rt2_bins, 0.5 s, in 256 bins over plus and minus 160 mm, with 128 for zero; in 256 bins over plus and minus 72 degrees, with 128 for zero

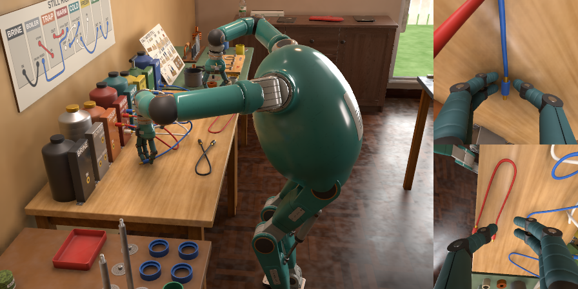R 389 -225 151, 6 -2 -100, 91 41 5, 27, tips 0 -23 145, 12 21 147, -12 21 147. L 521 214 19, -1 7 -100, -82 57 5, 24, tips 0 21 145, 12 -20 147, -12 -20 146. Base. Camera -172 1542 821, 27 -85 -45, -96 -29 -2

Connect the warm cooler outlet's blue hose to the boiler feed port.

0 128 128 128 128 128 128 201 128 128 128 128 128 128 128 128 128 128 128 128 128 128 128 236 128 124 128 128 132 128 128 132 128 128 128 128
